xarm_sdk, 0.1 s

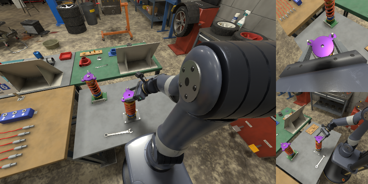R 384 84 309, 38 65 -66, 86 -50 0, 75. Base. Head -16 52. Camera 13 133 802, 60 -17 -78, -27 -96 0
arm.set_servo_cartesian([383.5, 83.5, 308.6, 179.8, -48.5, 60.0])
arm.set_gripper_position(583)
base.move(0.0, 0.0, 0.0)
head.move(-15.6, 51.7)

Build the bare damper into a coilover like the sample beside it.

arm.set_servo_cartesian([383.2, 84.0, 303.5, 179.7, -48.5, 60.1])
arm.set_gripper_position(509)
